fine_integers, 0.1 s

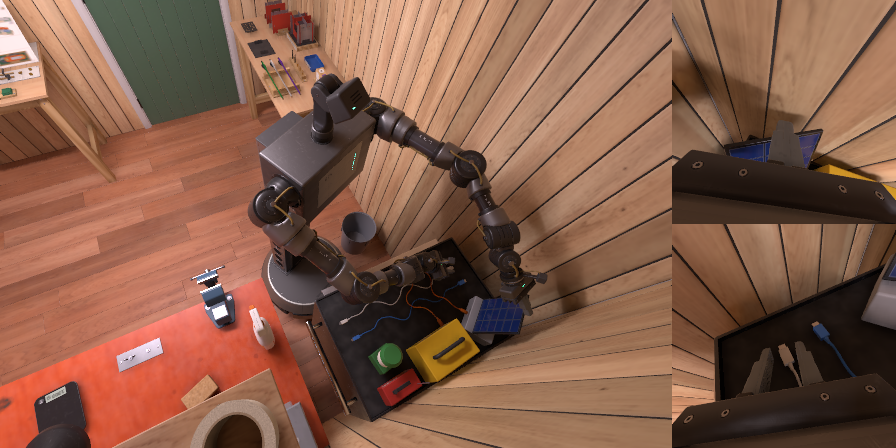R 625 183 45, 51 64 -58, 78 -63 0, 32. L 873 86 273, 82 -17 -54, -20 -98 0, 0. Base. Camera 470 -560 1280, -23 42 -88, 77 63 9
62465,18323,4550,-22398,-10723,-11571,3188,87324,8553,27307,26589,-2722,14519,0,0,0,0

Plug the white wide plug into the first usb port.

62725,18891,2878,-22177,-11009,-11449,3188,87326,8563,27295,26588,-2721,14519,0,-1,0,-2
